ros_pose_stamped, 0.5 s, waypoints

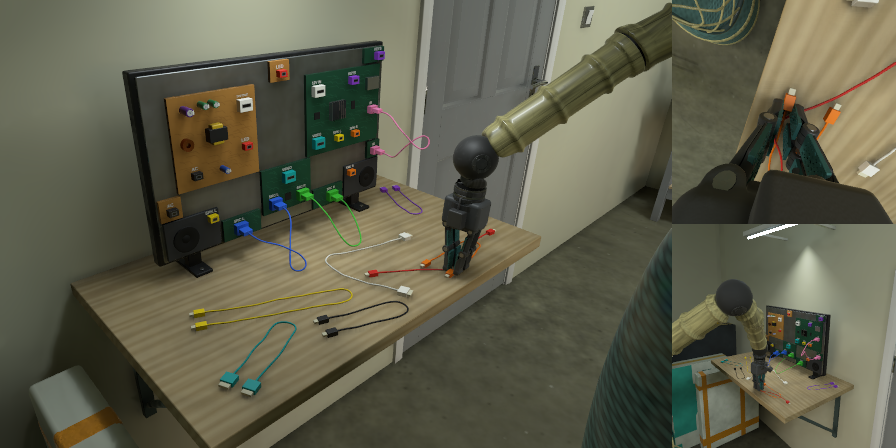R 616 -205 23, -1 7 -100, 98 22 1, 12. Camera 14 575 589, 71 -54 -45, -60 -80 1
pose: {position: {x: 0.6164, y: -0.2046, z: 0.0230}, orientation: {x: -0.626, y: -0.779, z: -0.025, w: 0.025}}
gripper: {position: 0.0117}

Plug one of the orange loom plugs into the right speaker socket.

pose: {position: {x: 0.6273, y: -0.2068, z: 0.0530}, orientation: {x: -0.675, y: -0.737, z: -0.028, w: 0.023}}
gripper: {position: 0.0000}
